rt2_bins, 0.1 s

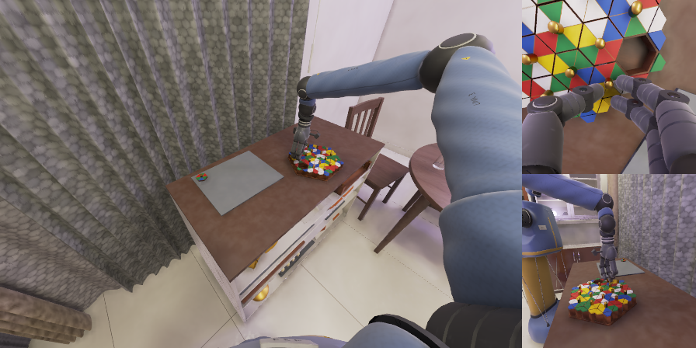R 896 -362 65, -3 2 -100, -72 69 4, 12, tips 0 -18 176, 15 19 178, -15 13 176. Base. Head -10 42. Camera 140 -21 661, 73 -13 -67, -17 -98 0

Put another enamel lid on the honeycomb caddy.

0 128 136 135 128 128 128 231 128 128 128 128 128 128 128 129 128 128 128 128 128 128
